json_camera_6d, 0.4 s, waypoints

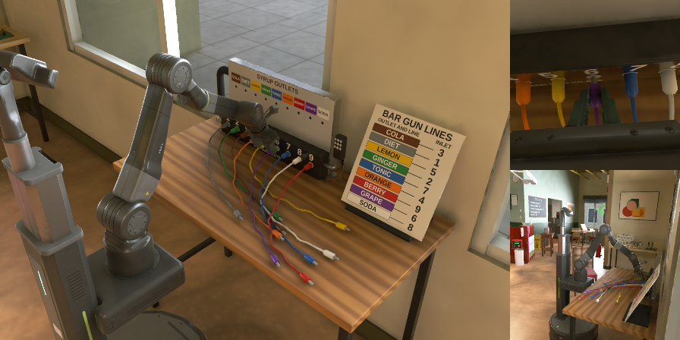R 61 -78 1909, 35 51 78, 72 39 -58, 16. Base. Camera 1061, 0 -83 -56
{"arm": {"position": [0.061, -0.078, 1.909], "rotation": [0.599, -0.767, 0.230, 0.719, 0.388, -0.577], "gripper": 0.016}, "base": [0.000, 0.000, 0.000]}

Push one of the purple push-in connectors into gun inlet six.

{"arm": {"position": [0.073, -0.085, 1.918], "rotation": [0.604, -0.765, 0.224, 0.712, 0.392, -0.582], "gripper": 0.000}, "base": [0.000, 0.000, 0.001]}
